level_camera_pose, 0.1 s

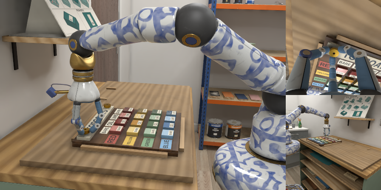R -164 351 823, 0 100 -1, 30 1 95, 26, tips 0 -20 146, 18 12 146, -20 8 147. Base. Camera 418, 1 28 96, 100 -3 0
R459588456500600499530501595026t500500500i500500500m500500500 B500500500

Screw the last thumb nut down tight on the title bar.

R459588456501600499479501598031t500498500i503500500m498502500
